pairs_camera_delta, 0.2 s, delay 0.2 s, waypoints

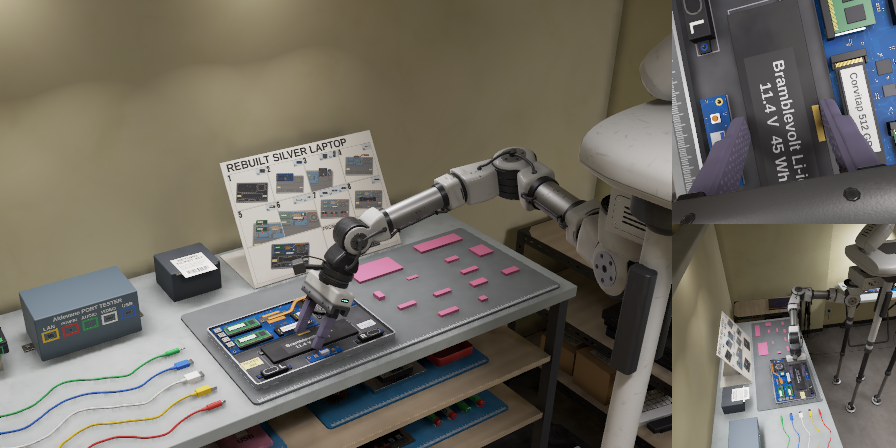R -54 226 1642, -39 90 17, -54 -37 76, 57. Base. Camera 962, 0 -90 -44

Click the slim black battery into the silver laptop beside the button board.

position x=+1 y=-2 z=-1 rotation rx=-0.5 ry=+0.2 rz=-0.3 grip=+4 | base forward=+0 left=-1 turn_left=+0.0
